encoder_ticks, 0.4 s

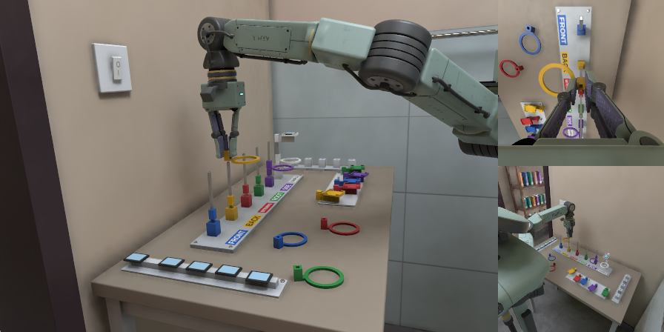R joints -61 116 88 71 65 100 -106, 764 215 177, 0 0 -100, 100 6 0, 13. Torso joints 610. Base. Camera 364 935 324, 42 -88 -22, -90 -42 -5
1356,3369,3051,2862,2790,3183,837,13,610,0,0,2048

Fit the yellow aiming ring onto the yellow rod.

1346,3350,3063,2893,2802,3155,825,0,610,0,0,2048
